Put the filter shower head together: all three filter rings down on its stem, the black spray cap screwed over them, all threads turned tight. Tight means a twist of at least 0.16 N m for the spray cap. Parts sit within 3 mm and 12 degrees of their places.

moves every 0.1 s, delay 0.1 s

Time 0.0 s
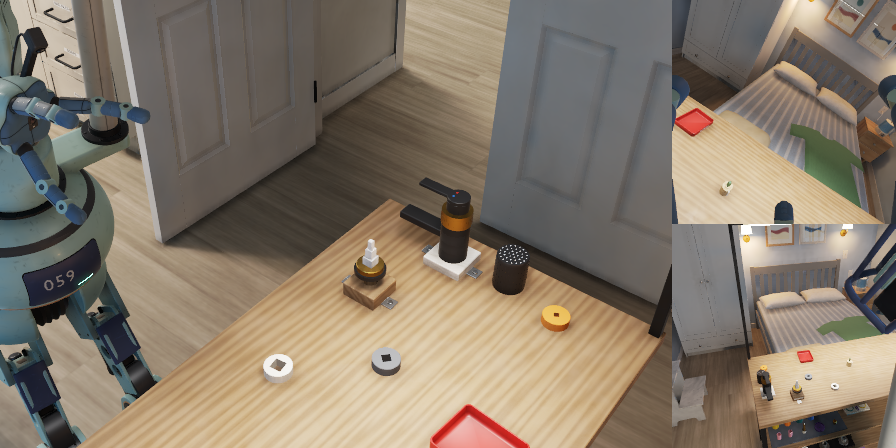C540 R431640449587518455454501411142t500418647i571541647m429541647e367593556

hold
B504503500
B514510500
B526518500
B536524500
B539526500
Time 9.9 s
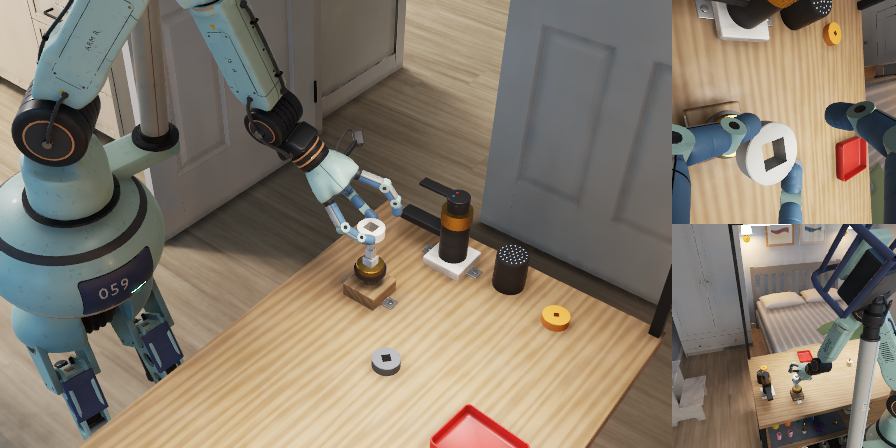C540 R518731528568571482517460410055t500472645i537521647m473524650e439607533

R500517500
R500518500
R500517500
R500514499
R500511499
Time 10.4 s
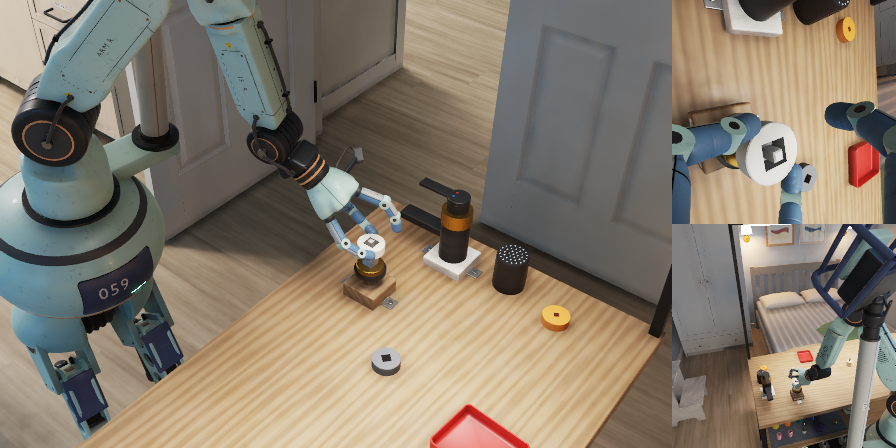C540 R518740528568571482517461410055t500472645i537521647m473524650e447613533

R500509500
R499507500
R499507500
R500508500
R500508500
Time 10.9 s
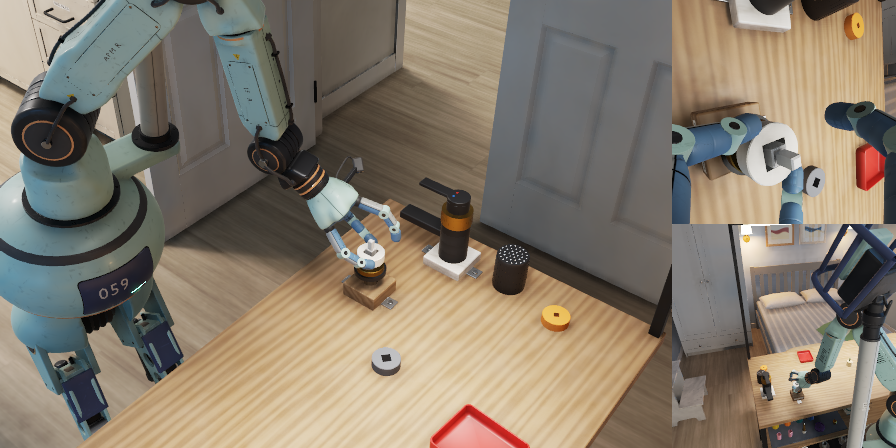C540 R518745528568571482517460410054t500473644i537521647m474524650e451617533

R500508500
R500507500
R500505500
hold
hold
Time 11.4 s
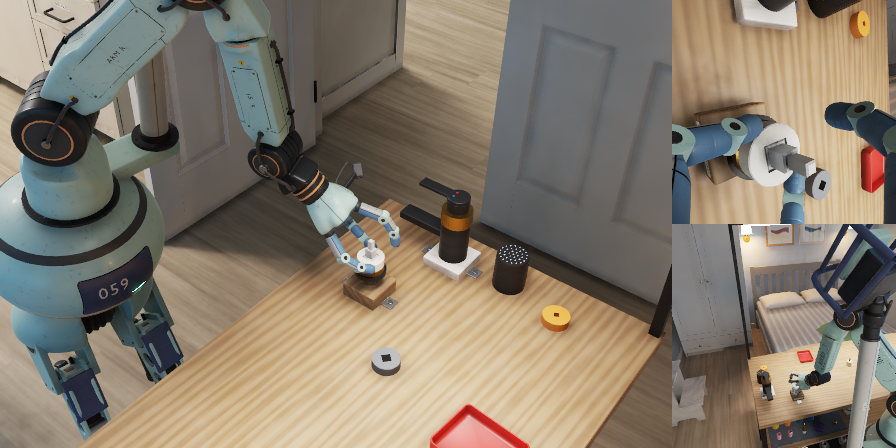C540 R518747528568571482517460410054t500474644i537521647m475526649e453619533

R500502499t500495502m509490497
Rt500498501m503495500
R501501499t500499500i501501500m499501500
R501498500499500500500t500500499i503502500m495502500
R500488501t500498499i505503500m494503500
R500476500t500490501i506503500m485503498
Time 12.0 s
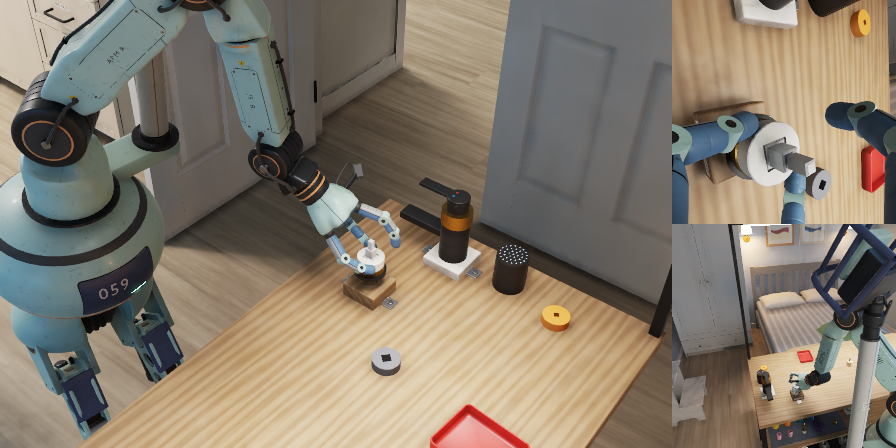C540 R518747528568571481517460410058t500470645i537522647m474526649e453619533

R500461497501501500500t500488502i502501500m489498498
R501454491501502499500i498498500m493496498
R501466475501505498500i496497500m499495499
R503485459501509498500m500496499
R504506451501511498500
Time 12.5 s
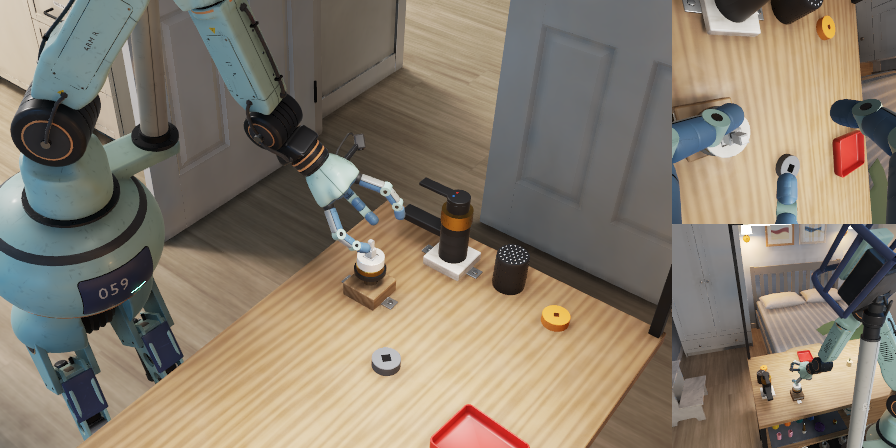C540 R518729523568570479513461409072t500458646i540523647m462524647e437607531

R503521451500511498500
R502531455500510498500m500499500
R502536461501509497500
R502537467500508498500
R502534473500507499500
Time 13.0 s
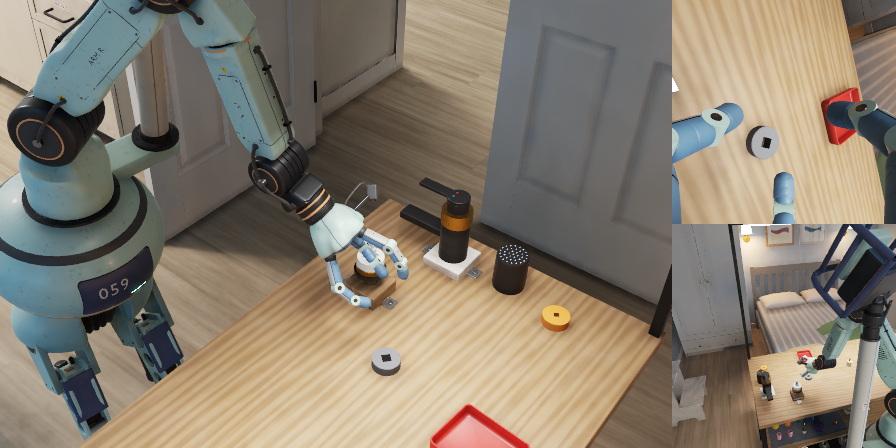C540 R520740497566568468494462407070t500458646i538522647m462522647e447616520

R501528480500505499500
R500521487500503499500
R499511494
hold
R500500500
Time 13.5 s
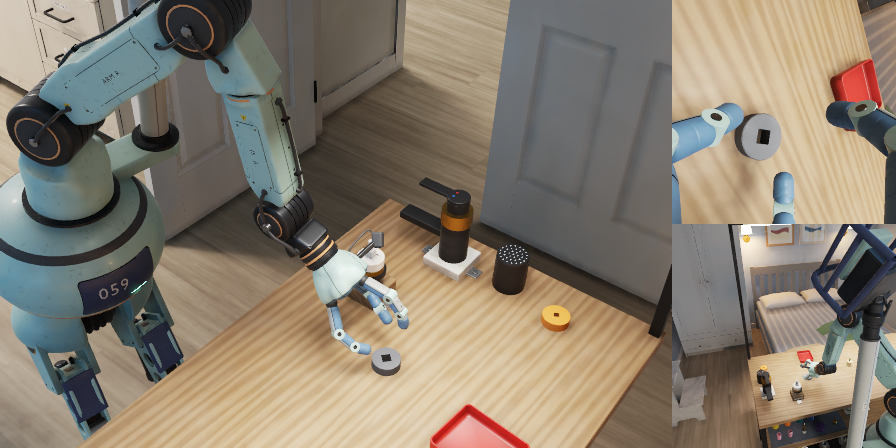C540 R520754487564567463486463408070t500458646i538522647m462521647e456627513

hold
R501501499
R504506495
R507513490
R508518489
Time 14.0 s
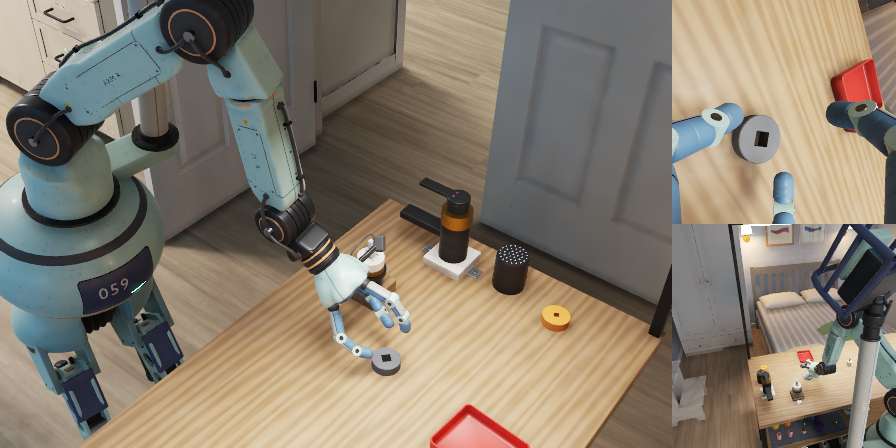C540 R521756486564567463486463408070t500458646i538522647m462521647e457629513

R507519492
R504515496
R502510498
R501505499
R500502500
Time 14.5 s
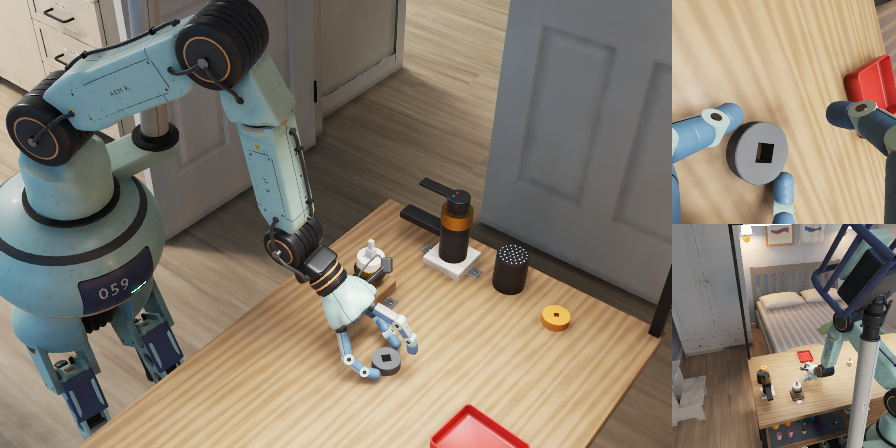C540 R524763483564567463486463408070t500458646i538522647m462521647e461637509

hold
hold
Rt500509501m508496500
Rt500510500m513493500
Rm513493500
Rm512493500
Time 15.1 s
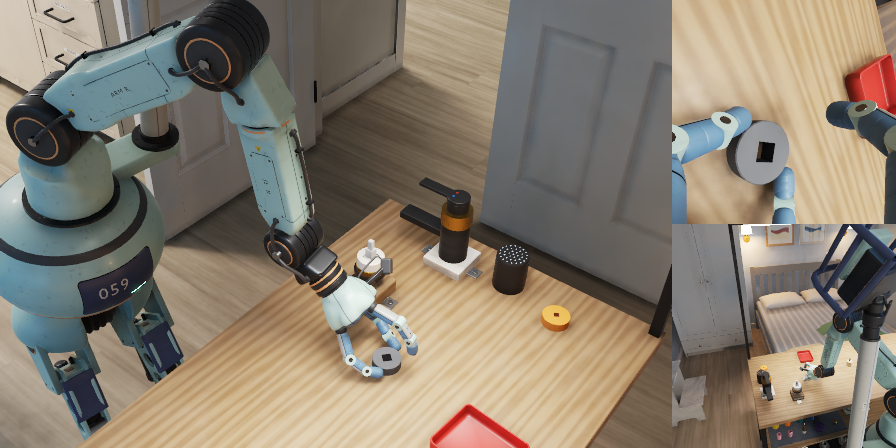C540 R524764483564567463486463408060t500465647i538522647m470518647e462637509

Rt500506499m512491498
Rt500509499m512489498
Rt500513498
Rt500516497
Rt500518495m509489496
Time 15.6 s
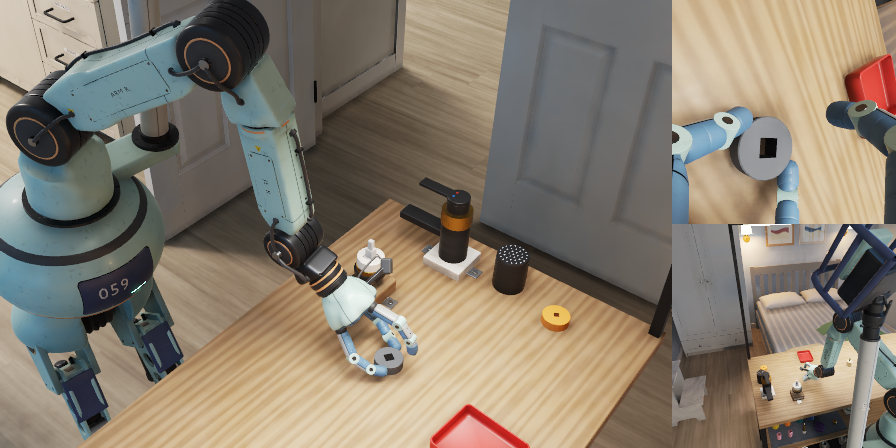C540 R524764483564567463486463408057t500466648i538522647m475519649e462637509

Rt500518494
hold
hold
R500490501
R499479503500499500500
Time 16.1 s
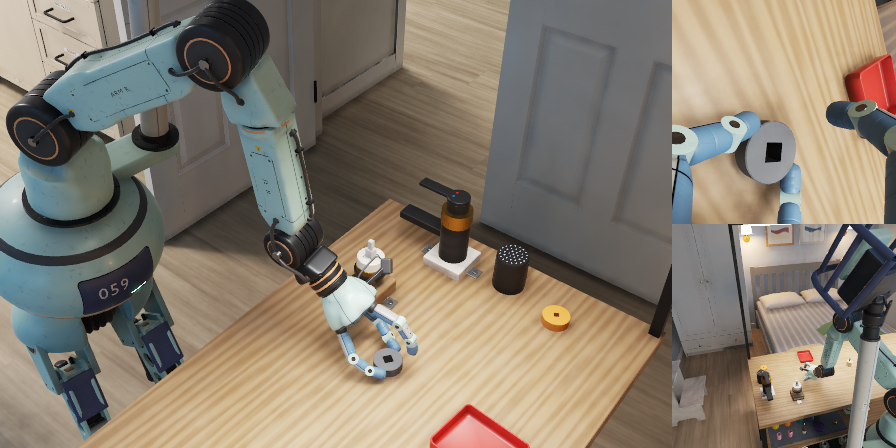C540 R524763483564567463486463408056t500471646i538522647m472523650e462637509

R496471511500494500500
R493467520500489500500
R491470526500486501500
R491474529500484501500
R491478529501483501500
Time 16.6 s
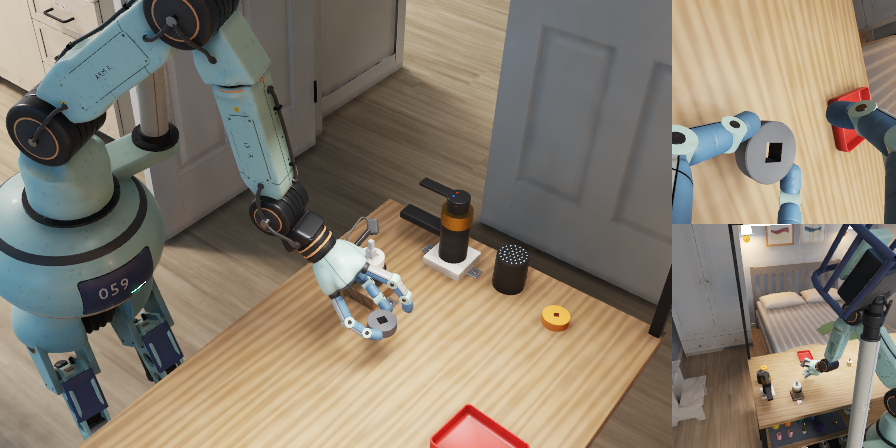C540 R521748493569567474502462407056t500471646i538521647m472523650e452623513

R491478530501483501500
R490477530500483501500
R491477530500483500500
R492480527501485500500
R493482523501486501500
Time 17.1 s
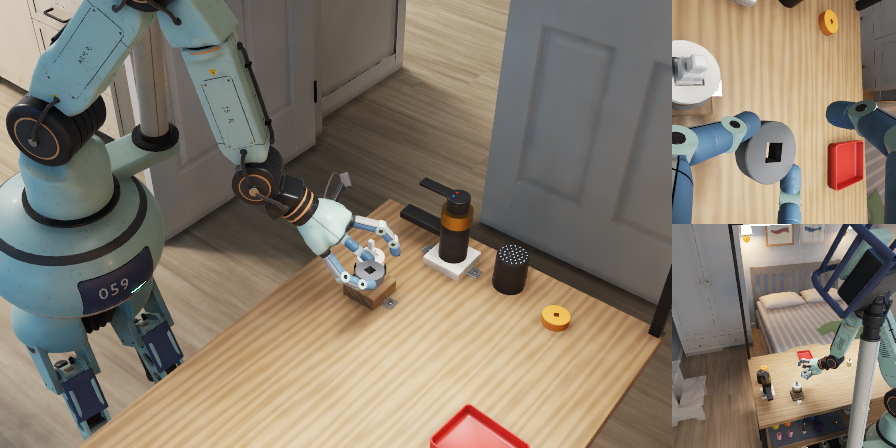C540 R516735510573568497531463412056t500472646i538521647m472523650e440612517

R495485518501489501500
R497490513500492500500
R499495507500496500500
hold
R500500500
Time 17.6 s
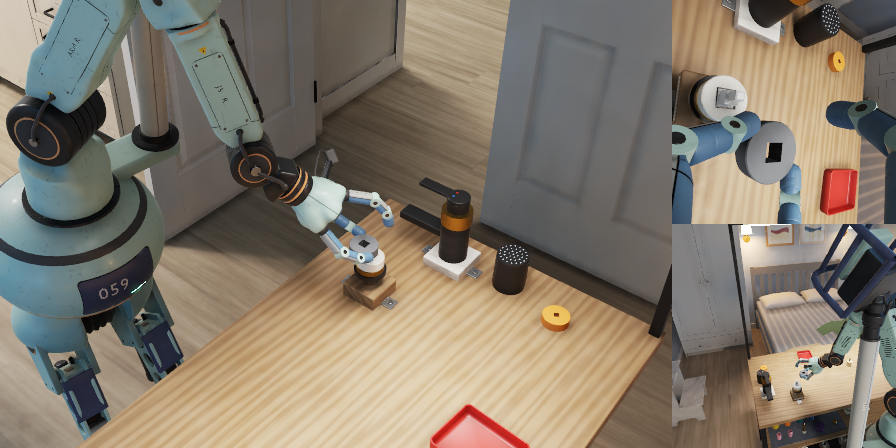C540 R514729517572569508544463418056t500472646i538521647m472523650e434607520

hold
R500500502
R503501510
R506502519499499500500
R507502524498499499500
R506502523498499499500
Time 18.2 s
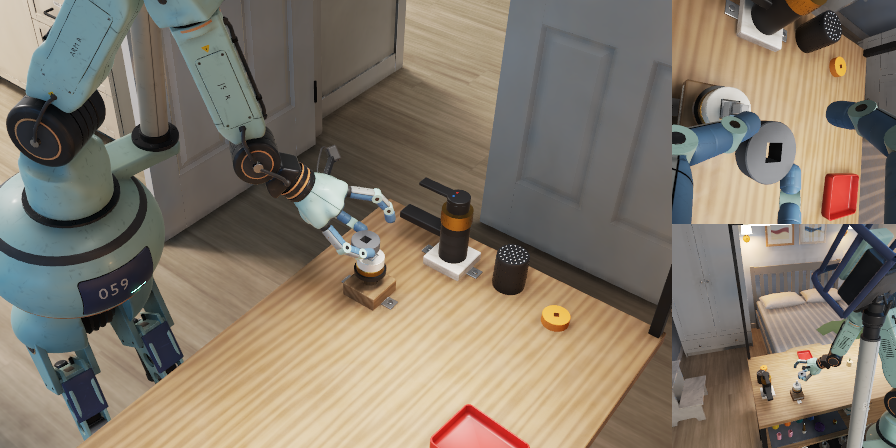C540 R515730522572569508544463418056t500472646i538521647m472523650e435607522

R504505516
R503509508
R502514503
R500516501
R500514500
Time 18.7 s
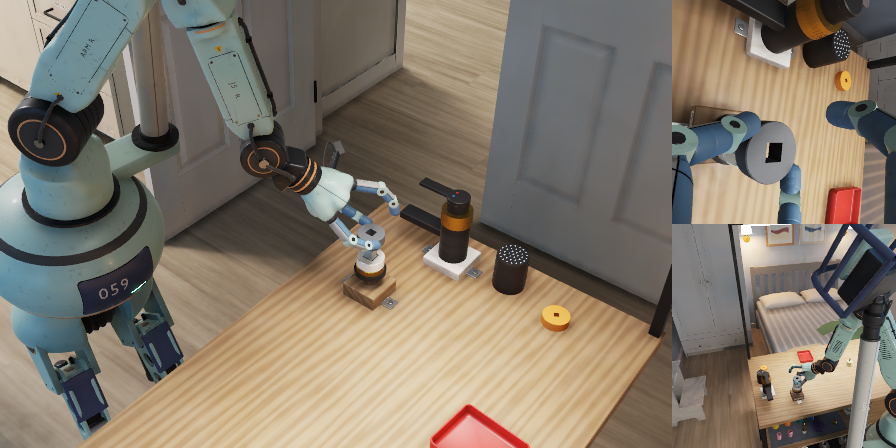C540 R517734529573568507545461419056t500472646i538521647m472523650e440610525

R500510500
R500508500
R500507500
R499508500
R500509500
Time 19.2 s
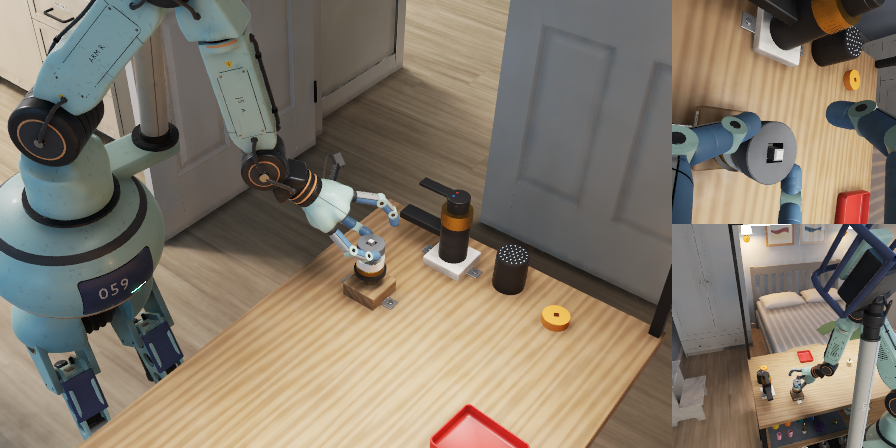C540 R517739529573568507545461419056t500472646i538521647m473524650e445614524

R500508500
R500507500
R500505500
R500503500
hold
